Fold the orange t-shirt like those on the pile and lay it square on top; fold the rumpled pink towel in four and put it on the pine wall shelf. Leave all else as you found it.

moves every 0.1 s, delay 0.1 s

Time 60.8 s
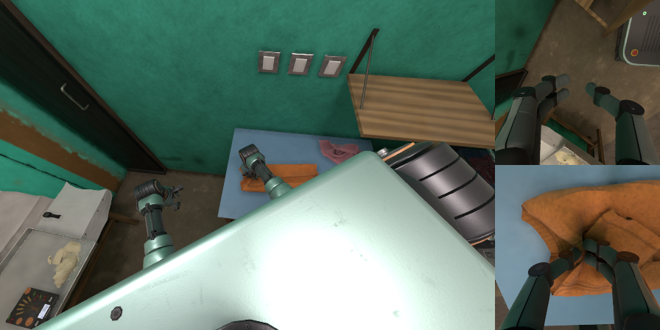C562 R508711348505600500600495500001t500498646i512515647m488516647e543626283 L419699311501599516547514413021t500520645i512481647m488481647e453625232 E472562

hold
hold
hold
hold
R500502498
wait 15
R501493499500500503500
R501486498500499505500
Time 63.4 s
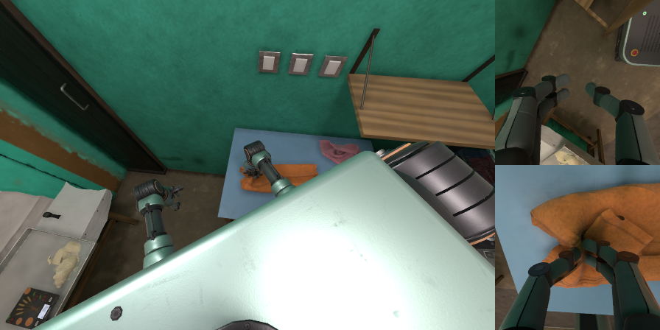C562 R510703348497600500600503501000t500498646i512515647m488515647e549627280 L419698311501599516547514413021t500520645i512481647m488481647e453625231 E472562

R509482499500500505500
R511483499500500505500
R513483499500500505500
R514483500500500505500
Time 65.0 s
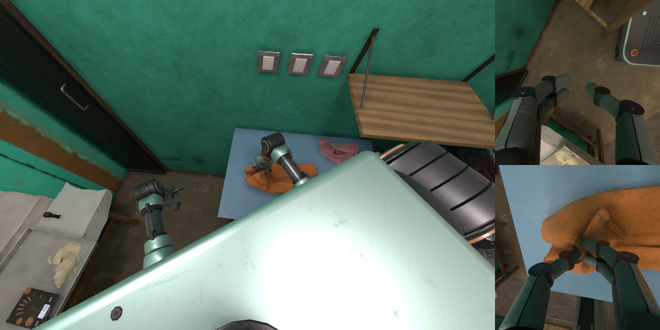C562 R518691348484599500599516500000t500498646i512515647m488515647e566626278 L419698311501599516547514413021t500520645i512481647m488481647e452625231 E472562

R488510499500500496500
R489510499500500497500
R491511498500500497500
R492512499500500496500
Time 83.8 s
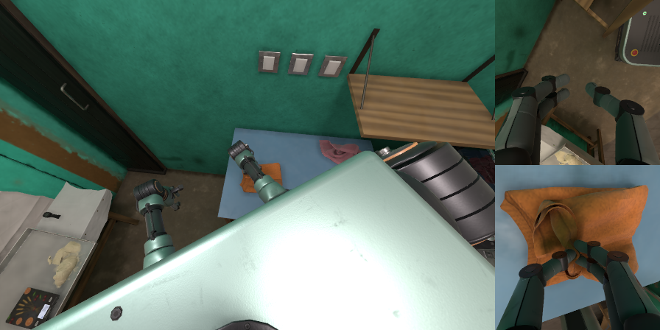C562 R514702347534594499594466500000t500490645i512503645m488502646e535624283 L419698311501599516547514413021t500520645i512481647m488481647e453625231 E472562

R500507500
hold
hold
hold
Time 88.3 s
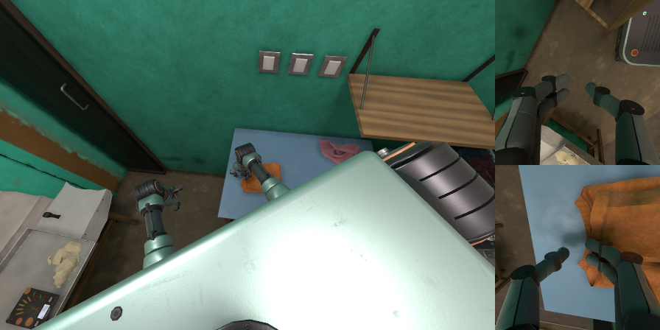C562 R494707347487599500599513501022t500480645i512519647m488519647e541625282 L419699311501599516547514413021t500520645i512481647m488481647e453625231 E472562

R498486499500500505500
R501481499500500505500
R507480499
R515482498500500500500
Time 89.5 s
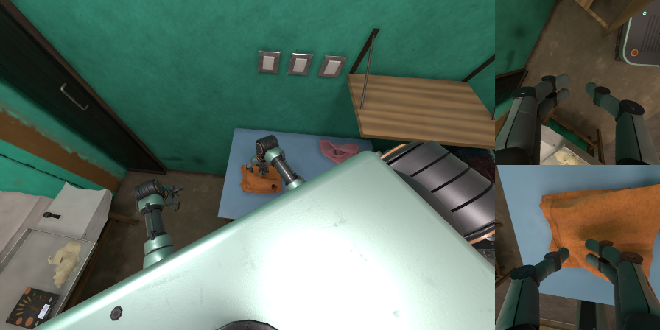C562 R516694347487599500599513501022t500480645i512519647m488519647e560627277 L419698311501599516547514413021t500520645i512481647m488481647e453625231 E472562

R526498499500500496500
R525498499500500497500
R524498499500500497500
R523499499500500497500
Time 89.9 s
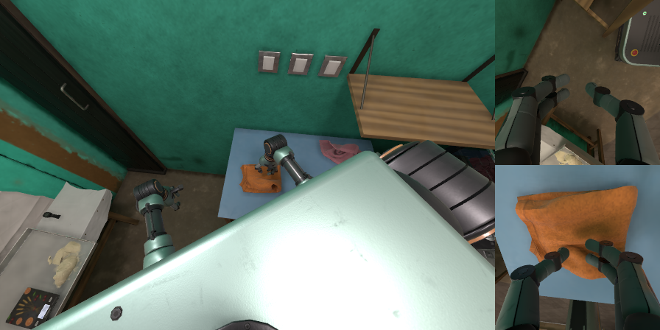C562 R528693348493600500600507501022t500480645i512519647m488519647e568626278 L419698311501599516547514413021t500520645i512481647m488481647e453625231 E472562

R523499499500500496500
R523499499500500496500
R523499499500500497500
R522499499500500497500
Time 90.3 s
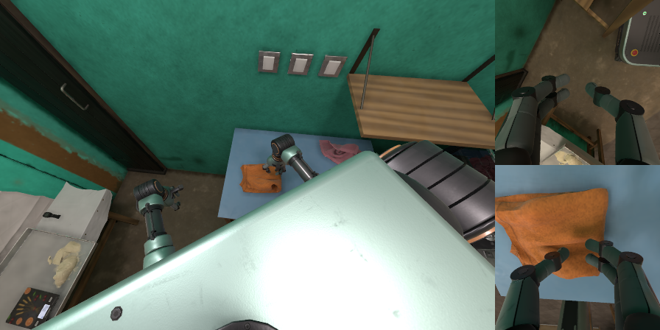C562 R538693348498600500600502501022t500480645i512519647m488519647e576624278 L419699311501599516547514413021t500520645i512481647m488481647e453625231 E472562

R513498499
R504499499
hold
hold
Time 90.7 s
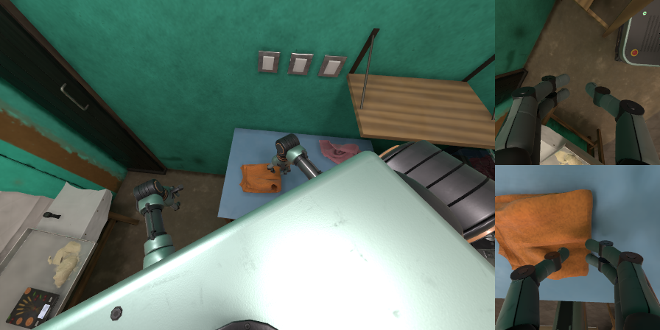C562 R542693348500600500600500501022t500480645i512519647m488519647e580623279 L419698311501599516547514413021t500520645i512481647m488481647e452625231 E472562

hold
hold
R497499496t500492500i500509500m500509500
R494499493t500483500i500517500m500517500
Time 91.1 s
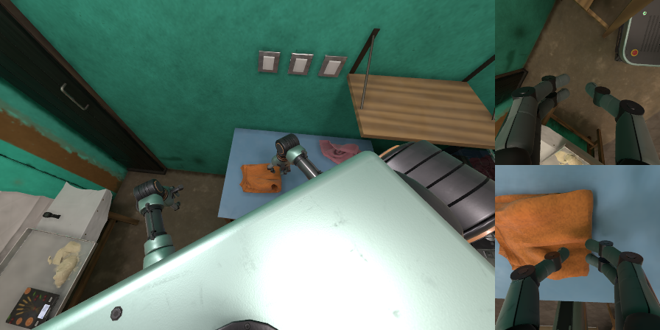C562 R542693348500600500600500501022t500480645i512519647m488519647e580623279 L419698311501599516547514413021t500520645i512481647m488481647e453625231 E472562

R492500492t500483500i500517500m500517500
R491500492
R491500492500500499500
R491501492
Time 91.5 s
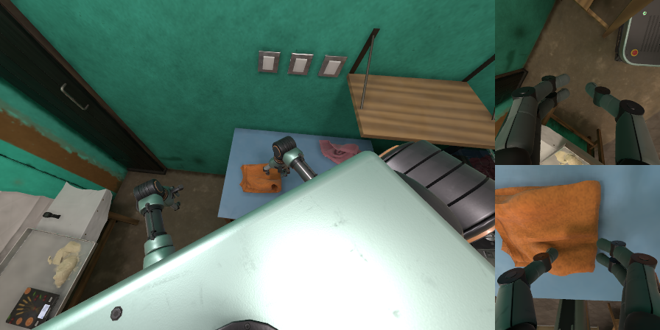C562 R539693345500600500600500501056t500463645i512535647m488535647e578624276 L419698311501599516547514413021t500520645i512481647m488481647e453625231 E472562

R491502492
R492503492
R494503492501500499500
R495504491
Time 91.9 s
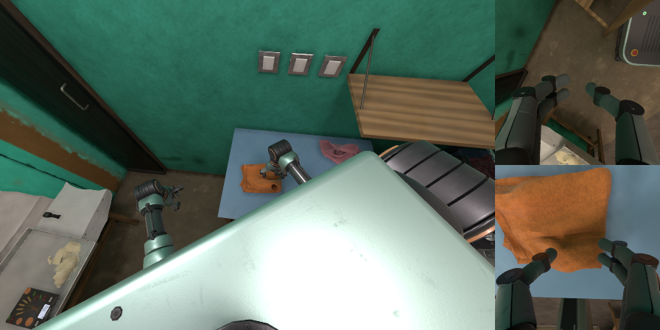C562 R535695341501600500600499501057t500462645i512536647m488536647e573625273 L419699311501599516547514413021t500520645i512481647m488481647e453625231 E472562

R496506492
R498508493
R499510493
R499512494
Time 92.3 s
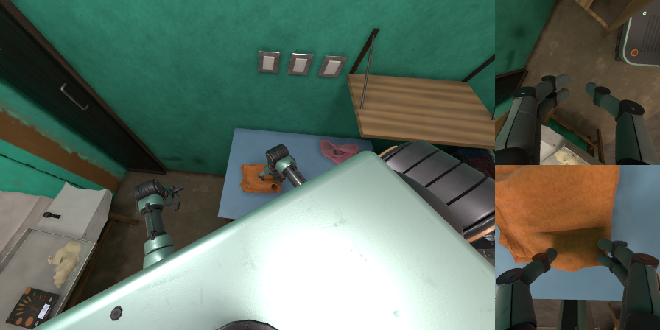C562 R534698339502600500600498501057t500462645i512536647m488536647e571626270 L419698311501599516547514413021t500520645i512481647m488481647e453625232 E472562

R500512494
R500510494
R500509494
R499508495
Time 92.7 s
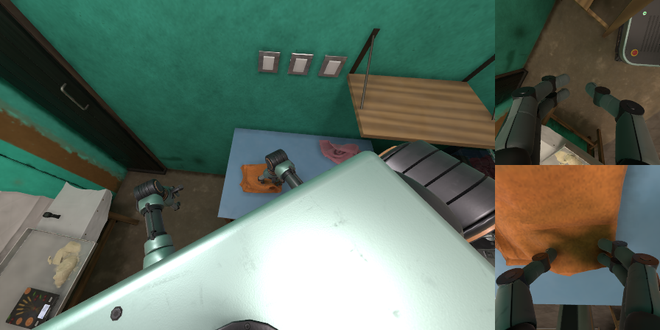C562 R534703336502600500600498501057t500462645i512536647m488536647e570626268 L419699311501599516547514413021t500520645i512481647m488481647e453625231 E472562

R500508495
R501507495
R500506495
R500505495
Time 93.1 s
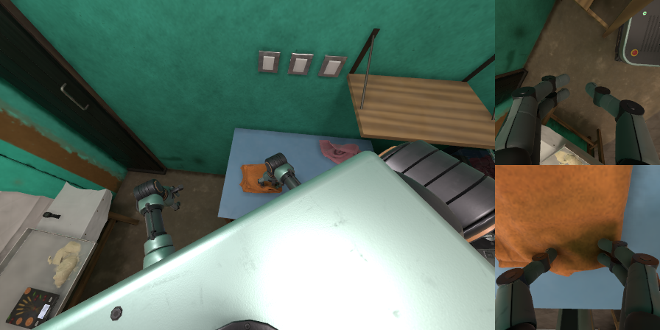C562 R534707335502600500600498501058t500462645i512536647m488536647e569626267 L419699311501599516547514413021t500520645i512481647m488481647e453625232 E472562

R500503496
hold
hold
Rm500501500
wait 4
R501500499t500499500
hold
R500500499
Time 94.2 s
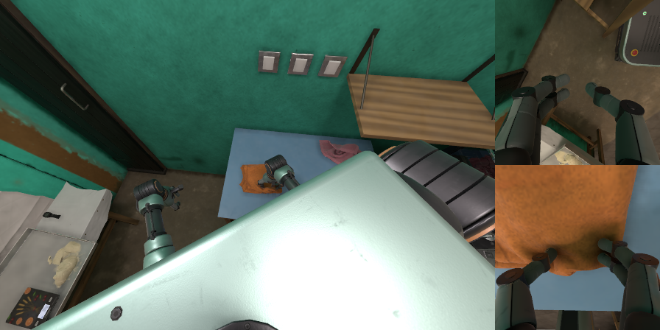C562 R534708334502600501600498501058t500462645i512536647m488537647e568626266 L419699311501599516547514413021t500520645i512481647m488481647e453625232 E472562

R500500499
R500501499
hold
hold
hold
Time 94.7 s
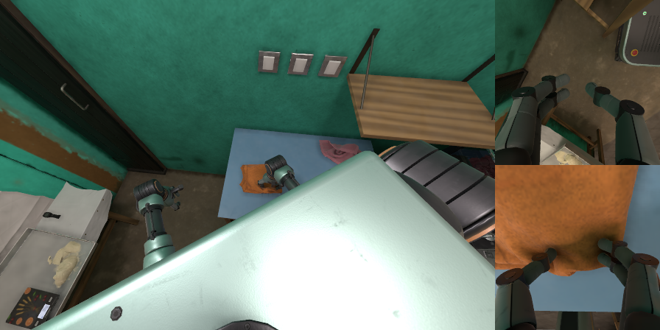C562 R534708334502600501600498501058t500462646i512536647m488537647e568626266 L419699311501599516547514413021t500520645i512481647m488481647e453625232 E472562

hold
hold
Rt500500501
hold
hold
hold
hold
hold
hold
Rt500500499
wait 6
Rt500499500
hold
hold
hold
Rm500500501
hold
Rt500500501
hold
hold
Rm500501499
hold
hold
hold
hold
Rt500500499
hold
hold
Ri500501500
hold
Rm500500501
hold
Rt500500501
Rm500499500
hold
hold
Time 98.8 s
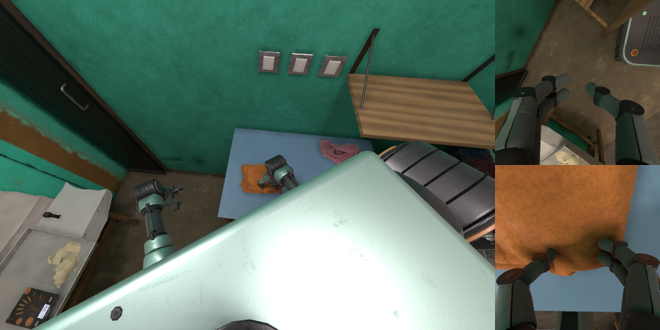C562 R534708334502600500600498501058t500462646i512537647m488537647e568626266 L419699311501599516547514413021t500520645i512481647m488481647e453625232 E472562

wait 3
Rt500499500
hold
hold
R499500499t500498500i500501500m500502499
R498500499t500489499i500509500m500511499
R497499499t500488499i500510500m500513499
R497499498t500487499i500511499m500512499
R496499498t500491499i500508499m500508499
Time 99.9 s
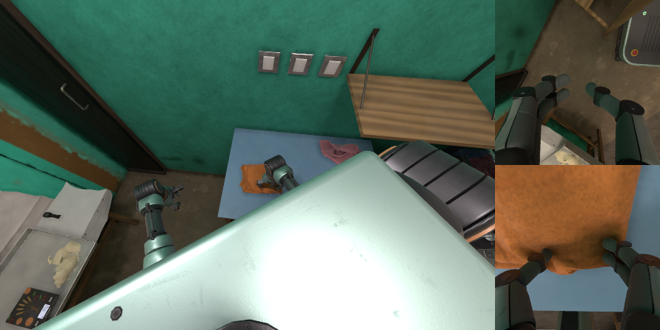C562 R533708333502600500600498501074t500454645i512544647m488546646e568626266 L419698311501599516547514413021t500520645i512481647m488481647e453625232 E472562

R497500498t500494500i500502500m500505500
R497500499t500496500
R497499499t500498500m500501500
R497499498t500505501i500497500m500496501
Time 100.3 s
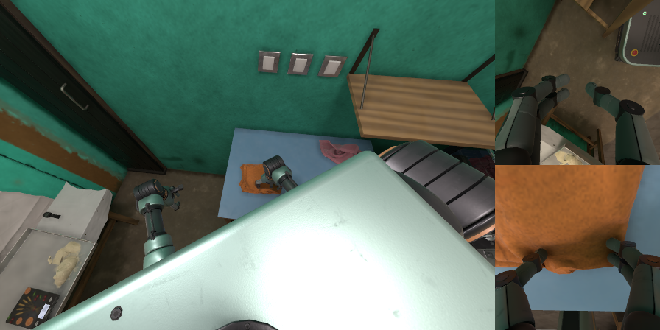C562 R531709333502600500600498501084t500448645i512547647m488551646e566627266 L419698311501599516547514413021t500520645i512481647m488481647e453625232 E472562

R498498498t500513500i500493500m500490501
R498495498t500520499i500488499m500485500
R499492499t500520498i500486499m500484499
R500489499t500515498i500488499m500486499
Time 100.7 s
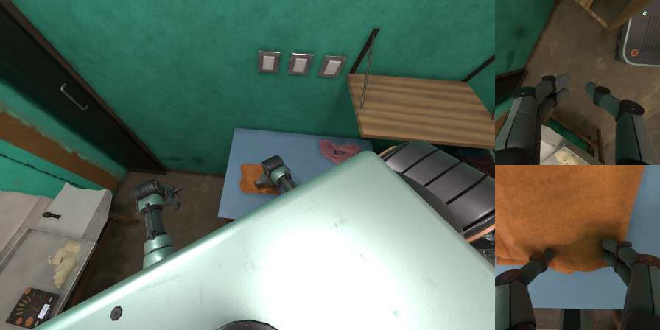C562 R531707333502600500600498501061t500462645i512540646m488541646e566627265 L419699311501599516547514413021t500520645i512481647m488481647e453625232 E472562

R502485501t500509499i500490499m500490499
R504486504t500504500m500493500
R505489508t500486502i500509501m500509501
R506490510500500501500t500479502i500517501m500516501
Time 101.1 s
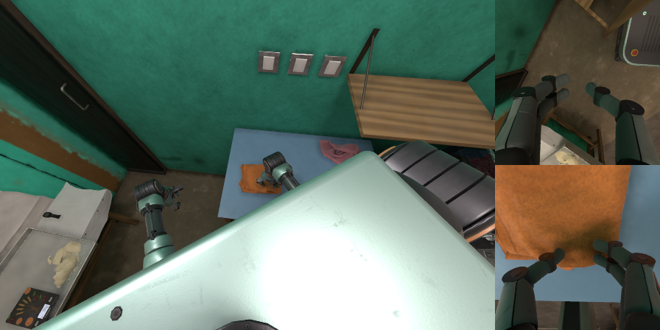C562 R532702334502600500600498501038t500474644i512529645m488529645e567626265 L419698311501599516547514413021t500520645i512481647m488481647e453625232 E472562

R508490511m500516501
R510491512
R510493512500500501500
R511495512
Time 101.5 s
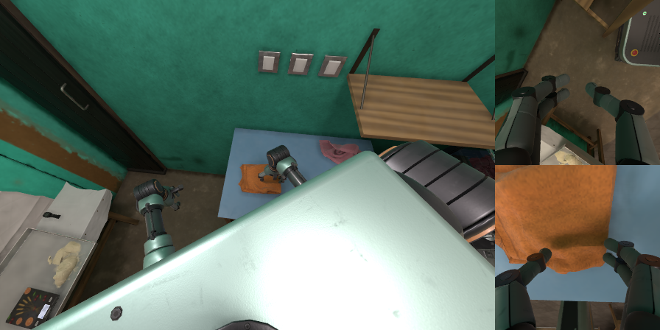C562 R535698339501600500600499501075t500454646i512545646m488545647e571626270 L419699311501599516547514413021t500520645i512481647m488481647e453625231 E472562

R512497511
R512499510
R512500510
R512501509
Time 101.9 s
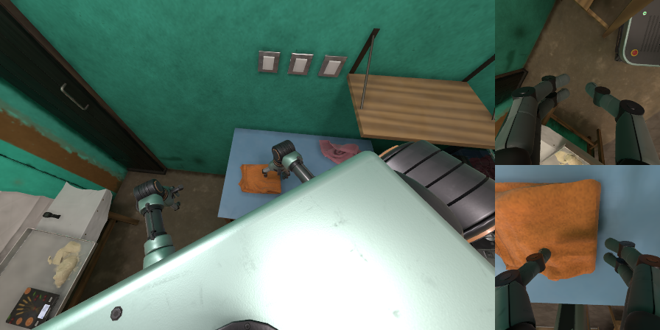C562 R540698344500600500600500501076t500453645i512546646m488546647e576624275 L419698311501599516547514413021t500520645i512481647m488481647e453625231 E472562

R511501507
R507501504
hold
hold
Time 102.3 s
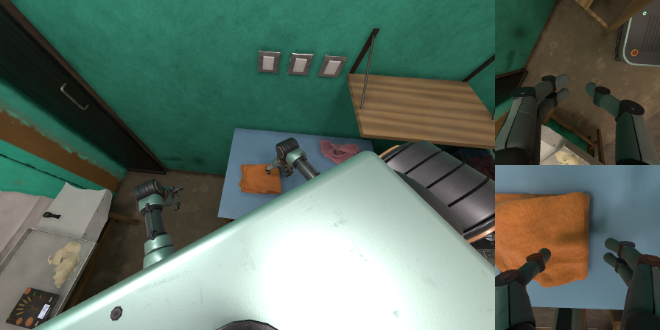C562 R544698347500600500600500501076t500453645i512546646m488546647e579623278 L419698311501599516547514413021t500520645i512481647m488481647e452625231 E472562

hold
hold
hold
R499499498
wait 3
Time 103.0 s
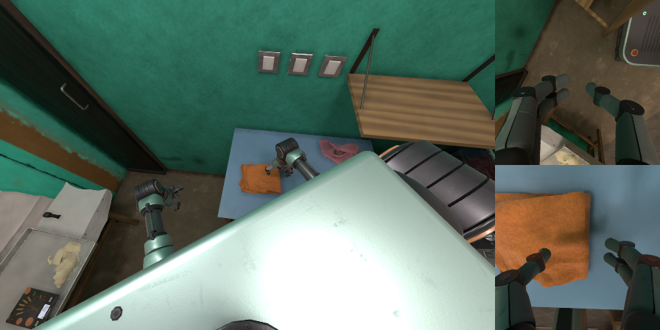C562 R543698347500600500600500501076t500453645i512546646m488546647e579623278 L419698311501599516547514413021t500520645i512481647m488481647e453625231 E472562

R500501498500500501500t500509500i500491500m500492500
R501503498t500512500i500488500m500488500
R501505499500500501500t500512500i500488500m500488500
R501505499500500502500t500503500i500498500m500498500
R501505499500501502500t500507499i500495500m500495499
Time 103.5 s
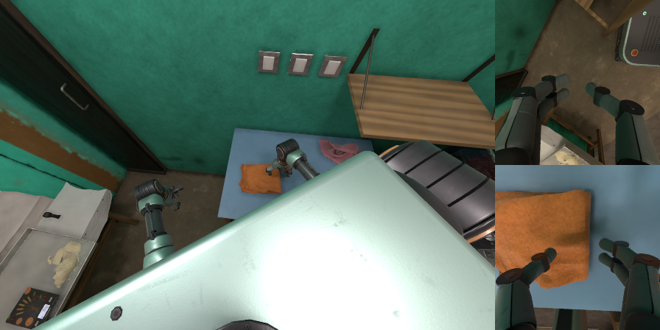C562 R543700347499600500600501501057t500463646i512536646m488537647e579623278 L419698311501599516547514413021t500520645i512481647m488481647e453625231 E472562

R501506498t500503500i500497500m500496500
R501506498500501502500t500506499i500495500m500494499
R501505499t500515497i500488498m500487498
R502505499500500502500t500502500i500498500m500498500
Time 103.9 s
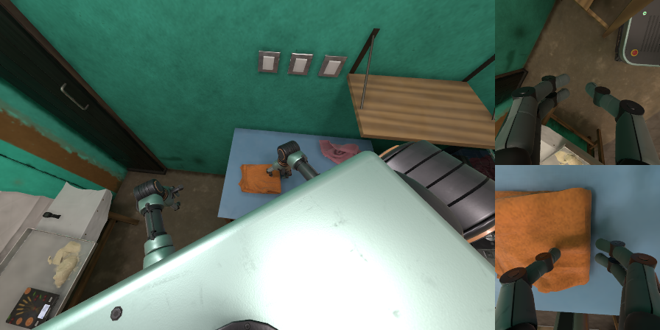C562 R544703347496600500600504499048t500468645i512532646m488532646e580623278 L419698311501599516547514413021t500520645i512481647m488481647e453625231 E472562

R501505499500500502500t500510498i500492499m500492499
R501505498500501501500t500493502i500504501m500504501
R500503498500501501500i500503501
R500501499
